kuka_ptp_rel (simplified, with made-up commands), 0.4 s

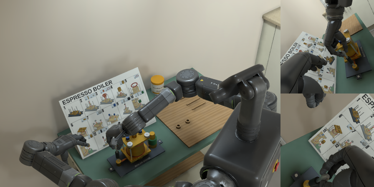R joints 82 12 -92 90 43 -82 87, 527 31 135, 0 1 -100, 100 -7 0, 6, tips 14 36 124, 24 57 125, 6 57 125, -10 41 56, -22 42 51. L joints 78 23 -45 31 104 -98 -88, 596 195 209, -3 -28 -96, 10 95 -28, 96, tips 15 12 123, 21 -106 124, 4 -106 125, -13 -107 122, -28 -104 102. Torso joints 292. Base. Camera -147 727 1281, 45 -60 -66, -83 -56 -6

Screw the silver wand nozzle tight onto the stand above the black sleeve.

R: PTP_REL {A1 -0.77, A2 -15.51, A3 2.53, A4 -22.95, A5 5.51, A6 -22.67, A7 31.47}
R: GRIP(0.0)
R: SET_ring({ring_x -0.3, ring_y 1.3, ring_z -0.7})
L: PTP_REL {A1 0.13, A2 -0.01, A3 0.01, A4 0.02, A5 0.00, A6 -0.05, A7 0.11}
SET_torso({t1 -1.1})
